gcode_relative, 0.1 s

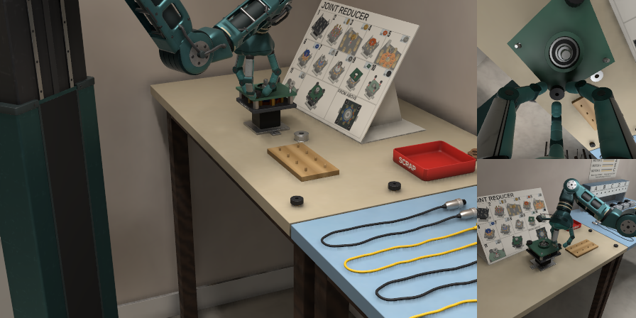R 162 424 965, 1 0 -100, 96 -28 1, 35, tips 0 -26 152, 22 13 152, -22 13 152. Base. Camera 952 -1066 1477, -46 81 -38, 88 48 -3

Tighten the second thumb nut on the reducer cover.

G91 G1 X0.0 Y0.3 Z0.1 A-0.2 B-0.1 C0.2 S35.1
